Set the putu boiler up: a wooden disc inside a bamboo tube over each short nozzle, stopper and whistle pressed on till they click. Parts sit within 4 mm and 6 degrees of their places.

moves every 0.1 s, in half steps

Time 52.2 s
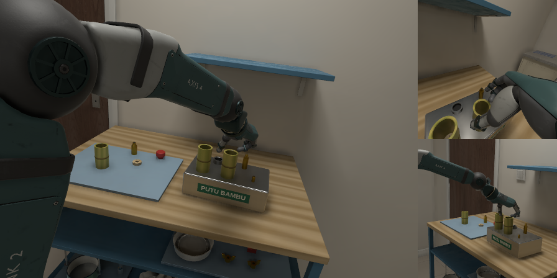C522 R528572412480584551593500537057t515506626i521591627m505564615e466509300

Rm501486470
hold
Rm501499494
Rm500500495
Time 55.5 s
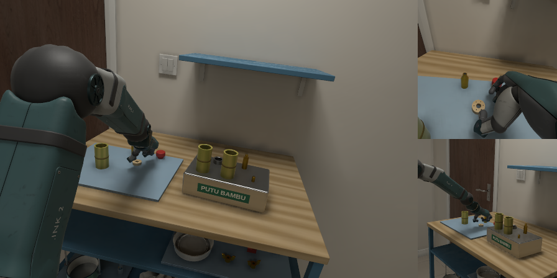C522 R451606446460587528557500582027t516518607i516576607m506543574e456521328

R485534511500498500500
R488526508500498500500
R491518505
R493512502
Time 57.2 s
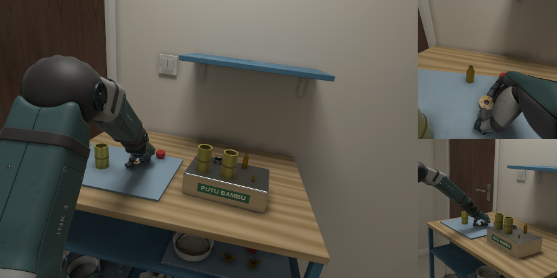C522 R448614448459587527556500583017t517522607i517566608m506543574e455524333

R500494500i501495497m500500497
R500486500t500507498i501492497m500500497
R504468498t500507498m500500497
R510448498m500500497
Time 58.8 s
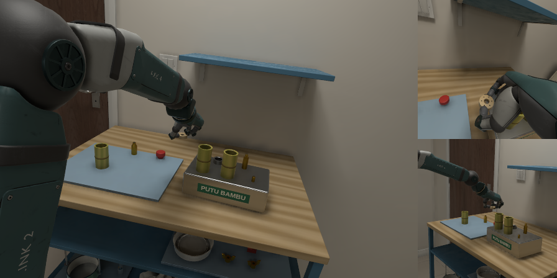C522 R491574427469587538577500564016t517525607i517567608m506544563e461509304

R592478444498520499500
R592484444498520499500
R594488445500520500500
R596494446500520500500
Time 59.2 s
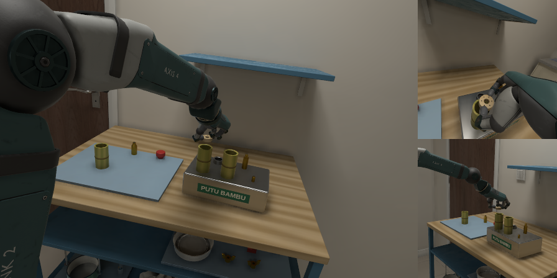C522 R510570415475587542586500552016t517525607i517567608m506544563e463508298

R597500451498520499500
R599508455498520499500
R599518465500520500500
R595530479500518500500
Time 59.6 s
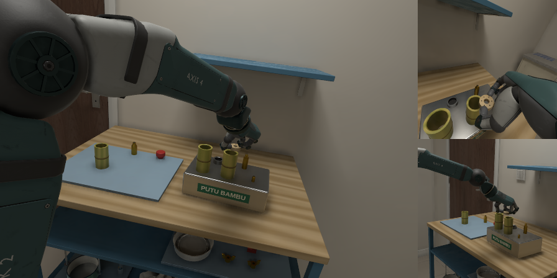C522 R528571407480587544592500540016t517525607i517567608m506544563e466508298

R583544493500512500500
R566556508498508499500
R547562515
R527562514501502498500
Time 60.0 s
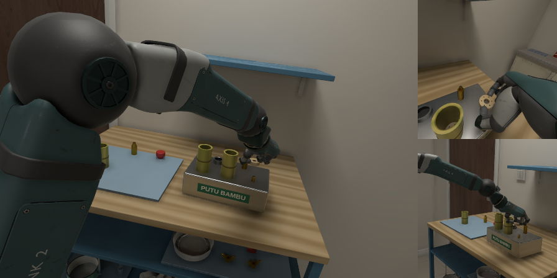C522 R544580408484588545595501532016t517525607i517567608m506544563e474512306

R512552510
R505536504
R502520501
hold
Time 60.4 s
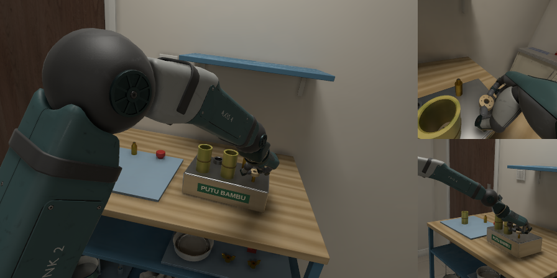C522 R546590410485587546595500532016t517525607i517567608m506544563e477514309

hold
hold
R500500497
R501502496500502503500t499506497m500501500
R500506497
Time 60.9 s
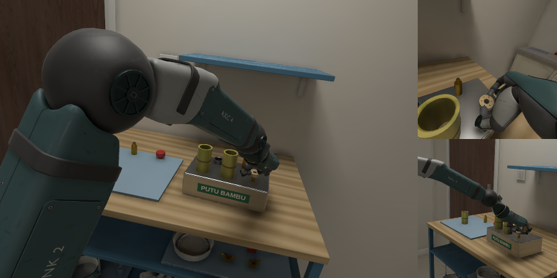C522 R546591409484587546595500531016t517525607i517567608m506545563e477514309

R501510498
R500512500
R500512500
R500512500
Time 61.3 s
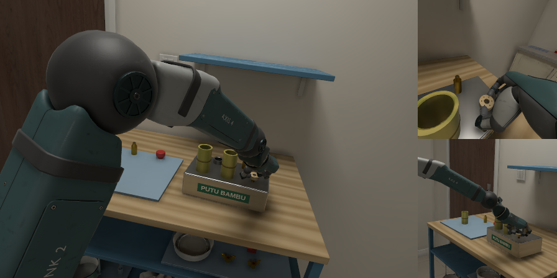C522 R546593409484587546595501531016t517525607i517567608m506545563e478514309

R500510500
R500510500
R500512500
R500512500
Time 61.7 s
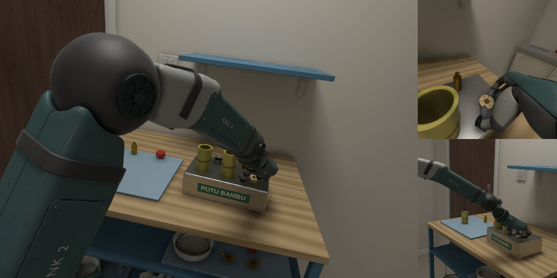C522 R546596409484587546595501531016t517525607i517567608m506545563e478515310

hold
hold
Rt499506497i502492497
Rt500503499i501496499
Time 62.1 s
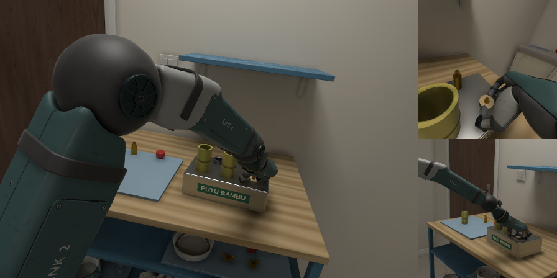C522 R546597409484587546595501531016t517525607i518567608m506545563e478515310

Rt500499500i500501500
Rt500497500i499502500
Rt499495501i499504500
Rt499495500i499504500
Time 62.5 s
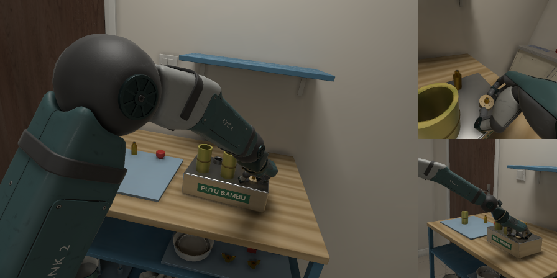C522 R546597409484587546595501531021t516521607i517570608m506545563e478515310

Rt500498500i500504500m500499502
Rt500500499m500499505
Ri500501499m500500506
R501494498m500500506
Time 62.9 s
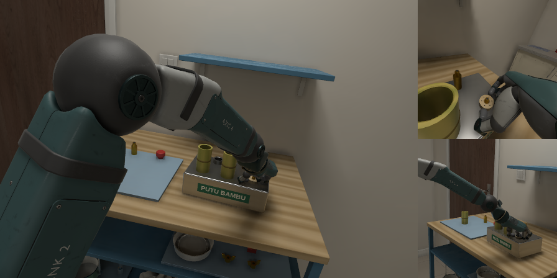C522 R546597409484587546595501531023t516520607i517573608m506545568e478515310

R501486498m500500506
R500468500m500499505
R500448500
R500430500
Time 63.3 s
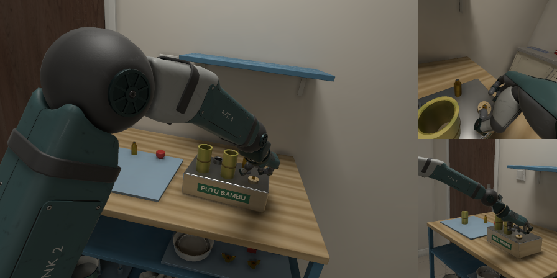C522 R547588409484587546595501531023t516520607i517573607m506544574e477514309

R500418500m500500501
R500420500
R498430499
R500450500
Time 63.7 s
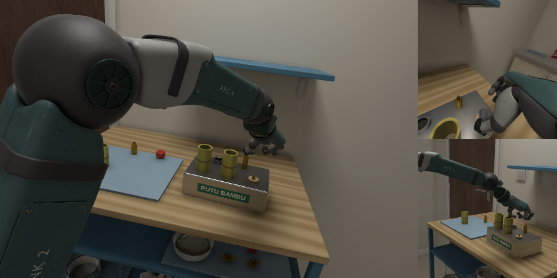C522 R547572409484587546595501531023t516520607i517573607m506544574e474512305

R500468500
R500484500
R500494500
hold
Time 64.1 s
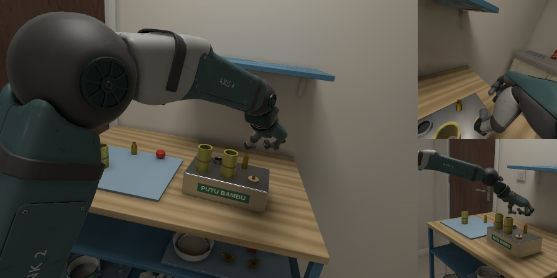C522 R547569409484587546595501531023t516520607i517573607m506544574e474512304

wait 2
Rt501500501i500502503m500500501
Rt501495509i500509511m499501513
Rt503483516i503521517m498515536
Rt500473515i504528513m499546547
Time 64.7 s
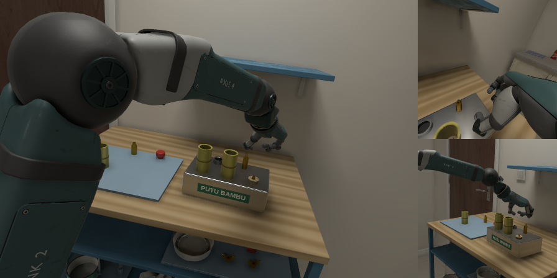C522 R547569409484587546595501531044t518510619i517589623m505549600e474512304

Rt499473508i507522506m501560536
Rt498484502m502543516
Rt498492499m502525502
hold
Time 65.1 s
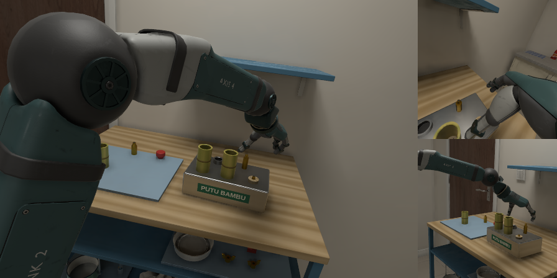C522 R547569409484587546595501531096t516488623i523604625m506603626e474512304

Rt499501500i501499500m500501499
R493498502t499512501i500488500m500490499
R485496503t499511501
R465492505500496500500t500514500i500492499m500488500
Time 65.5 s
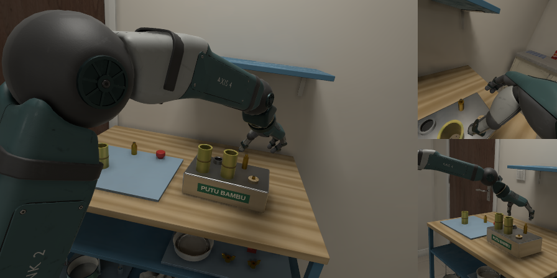C522 R544569409483587546595501532080t515498624i523592626m506596625e473511304

R445490507500492500500t500512500i501491499m500488500
R425486513502488501500t500511500i500495500m500489500
R408486518502486501500i500494500m500495500
R395486520504484501500t500502500i500499500m500499500
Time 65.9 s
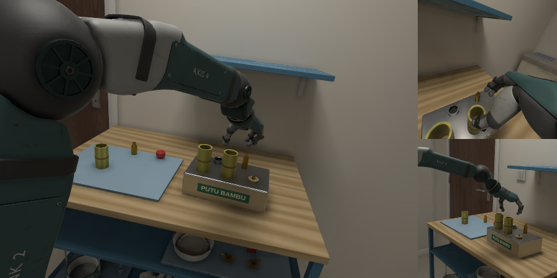C522 R530566412480587546592501539061t515510624i524586625m506585625e467509300

R391490522504484501500t500506500i500496500m500498500
R391496522503484503500t500501500i500499500m500499500
R393502523503482503500t500505500i500497500m500497500
R392508525505482504500t500498500i500499500m500499500
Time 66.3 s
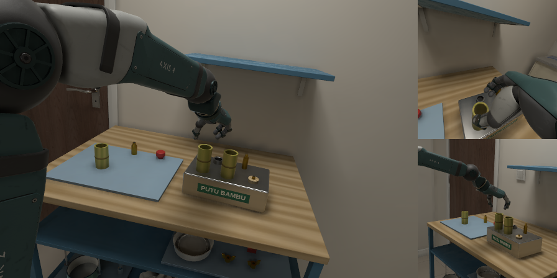C522 R505565416473585545586500551055t515513624i524583625m506583625e461507296

R390512524505482504500
R392516525505482504500
R390520524505482504500
R391522522505482504500
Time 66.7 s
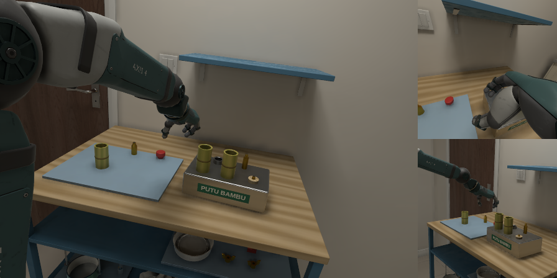C522 R485568420466583544579500561057t515511624i524583625m506583625e458507294

R393522523505482504500
R391522522505482504500
R393524521505482504500
R394526519503482505500
